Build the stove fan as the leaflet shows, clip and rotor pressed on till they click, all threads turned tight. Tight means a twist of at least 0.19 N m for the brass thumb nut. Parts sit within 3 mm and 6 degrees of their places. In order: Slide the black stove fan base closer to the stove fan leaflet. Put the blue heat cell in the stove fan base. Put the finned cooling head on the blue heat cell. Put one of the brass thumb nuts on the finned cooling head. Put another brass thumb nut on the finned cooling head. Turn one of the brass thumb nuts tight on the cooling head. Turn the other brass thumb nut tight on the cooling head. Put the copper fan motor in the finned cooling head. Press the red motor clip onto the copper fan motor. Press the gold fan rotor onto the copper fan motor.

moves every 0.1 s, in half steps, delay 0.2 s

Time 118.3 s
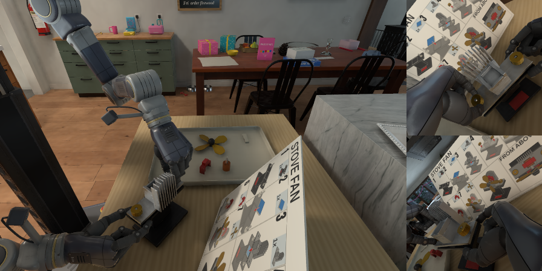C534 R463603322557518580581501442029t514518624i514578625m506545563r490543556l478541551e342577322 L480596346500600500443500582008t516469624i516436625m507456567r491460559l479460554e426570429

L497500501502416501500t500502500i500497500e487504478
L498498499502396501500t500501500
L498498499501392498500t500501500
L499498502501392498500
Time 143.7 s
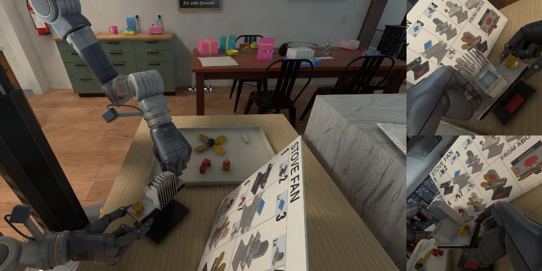C534 R463603323557517580582500442029t515517624i515577625m506545563r490543556l478541551e342577323 L479596345499600498441501581000t521453619i517446623m506455563r490458556l478458551e425571429

Lt492527505i497481503m500500503r500501507l500501503
Lt492522503i498488501m500500502l500500502
Lt498506501i500497500r500500502
Lt500498501i500502500m500500502r500500501l501500502
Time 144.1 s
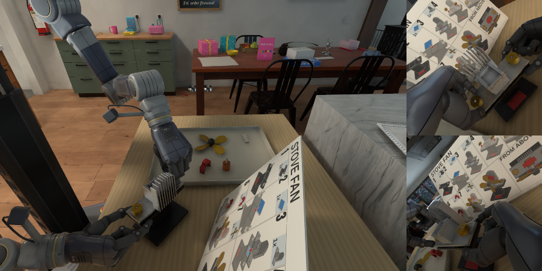C534 R463603322557518580582500442029t514517624i515577625m506545563r490543556l478541551e342577322 L480596346500600500442500581025t514481624i514426627m506456570r490460565l478461557e425571429

L497498501500472500500t501494500m500500502
L499498502500432500500t501495500m500500502l500500502
L498498499500412500500i500501500m500500502
L498498499501408498500l500500501
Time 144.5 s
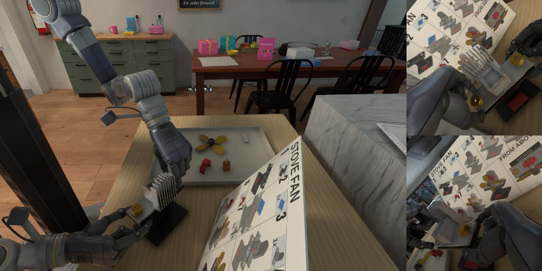C534 R463603322557518580582501442029t514517624i515577625m506545563r490543556l478541551e342577322 L480596346500600500429500571022t514479624i514427627m506456572r490460566l479461558e424571428

L500498500501436498500
L499498502501474498500
L499500502500494500500
L497500501
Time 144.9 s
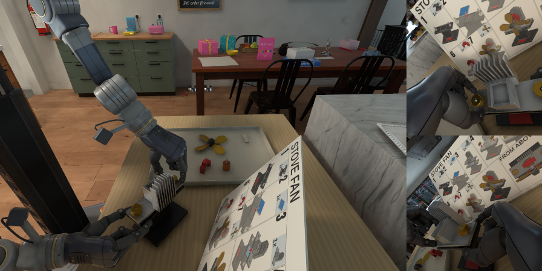C534 R463603322557517580582501442029t514517624i515577625m506545563r490543556l478541551e342577322 L480596346501600500403501523020t515477624i514427627m506457574r490460566l479461560e423570420

hold
L497498501
hold
L497500501
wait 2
L497498501500502500500
L500498500t500498501i500507500
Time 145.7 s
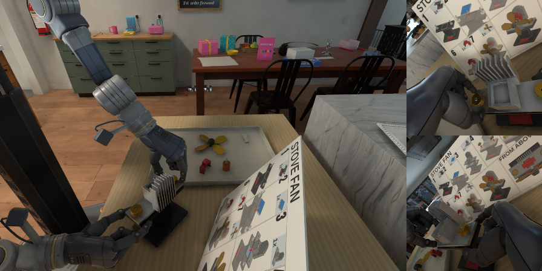C534 R463603322557517580582501442029t514517624i515577625m506545563r490543556l478541551e342577322 L480596346500600500403500523020t515477624i514427627m506457574r490460566l479461560e423570420

L500498500500502500500t500497501i500508500
Lt500496500i500508500
Lt500494500i501508500
L499500502t500494500i500503500
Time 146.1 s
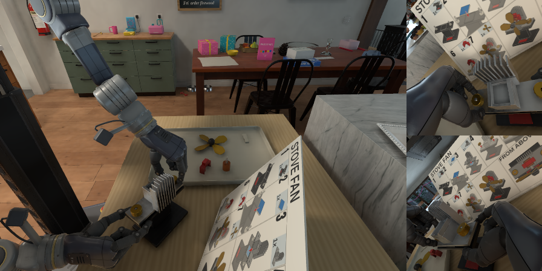C534 R463603322557517580582501442029t514517624i515577625m506545563r490543556l478541551e342577322 L480596346500600500403500525014t515474625i514433627m506456574r490460566l479461560e423570420

Lt500495500
Li500501499
Lt501486496i503521494m500500499r500500499l500500499
Lt503473489i507535485m500500497r500500497l501500497
Lt504463481i509544476
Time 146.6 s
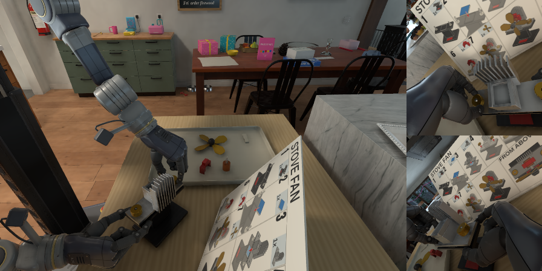C534 R463603322557517580582501442029t514517624i515577625m506545563r490543556l478541551e342577322 L480596346500600500403500525008t515469625i515435627m506456574r490460566l479461559e423570420

Lm500500497r500500497l501499497
Li509542477m500500497r500500497l501500497
L497498501500504500500m500500497r500500497l500500498
L497498501500520500500m500500497r500500497l500500498
L498498499500538500500i509542477
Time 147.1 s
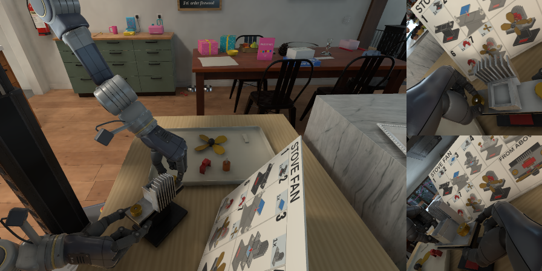C534 R463603322557517580582501442029t514517624i515577625m506545563r490543556l478541551e342577322 L480596346500600500403500525006t516468624i515437627m507456570r490460562l479461555e423570421

L498498499500546500500i509543476m500500497r500499497l500499498
L498498499499546502500
L496498498499544502500t499465482m500500497l500499498
L496498498500540500500m500500497r499499498
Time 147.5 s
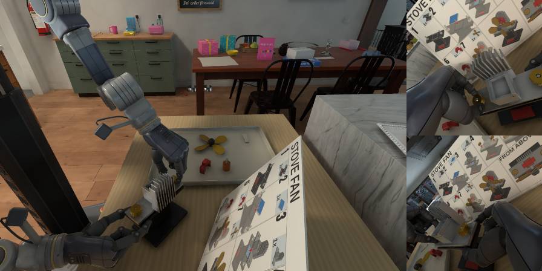C534 R463603322557518580582501442029t514517624i514577625m506545563r490543556l478541551e342577322 L480596346501600501411500546006t519467624i515437627m507456567r490460559l479460553e422571424

L494498498500534500500e511496515
L494498498497528501500
L494498498499516502500t495465483i509544476m500499499r500498499l500499499
hold
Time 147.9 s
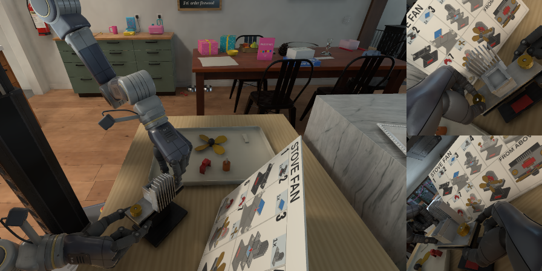C534 R463603322557518580582501442029t514517624i514577625m506545563r490543556l478541551e342577322 L480596346501600501430500571006t522467624i515437627m507456563r490459557l478459551e424571428

hold
hold
L502492505500500500500t498474489i506533485
L503486503t499491497i502512496
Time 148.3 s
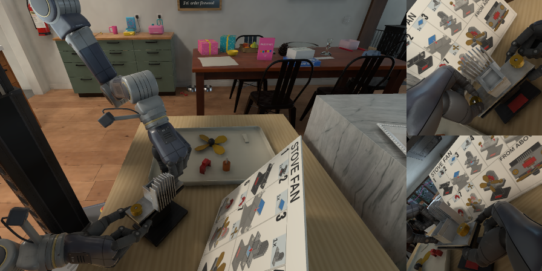C534 R463603322557517580582500442029t514517624i514577625m506545563r490543556l478541551e342577322 L479596345500600500433500575004t517466623i515439626m507455562r490457556l478458550e424571428

L503482503t500501500i500499500
L503478503t500499500
L503480503t500500499i500499500
L499488502t499504500i499496500m500500502r500501501l500501501
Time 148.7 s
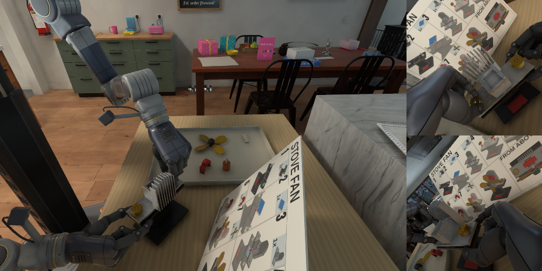C534 R463603322557517581582501442029t514517624i515577625m506545563r490543556l478541551e342577322 L479595345500600500434500575006t518468624i516438626m507455562r490457556l478458550e424571428

L497492501t498510500i499490499r500501502l500501503
L497494501t498509501i499492499m500501507r500502506l501502506
L499496502m500503506r500501504l500500504
L499496502i500499500m499501508r500501507l500500502
